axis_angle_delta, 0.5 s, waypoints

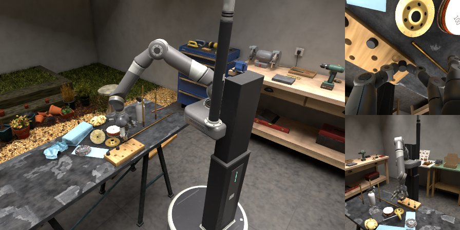R 467 377 88, -6 -13 -99, 75 -66 4, 15, tips 0 -20 175, 30 108 170, 0 18 177, -30 108 170. Base. Camera -718 991 1024, 66 -56 -51, -64 -77 3

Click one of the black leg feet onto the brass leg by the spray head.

position: 5.7 -5.3 7.9; rotation: -0.03 -0.03 1.00 4.8; gripper: 0.1; thumb: 0.0 2.8 -1.4; index: 0.0 -0.4 0.2; middle: 0.0 -4.1 -2.4; ring: 0.0 -0.4 0.2
base: 0.0 0.0 0.0
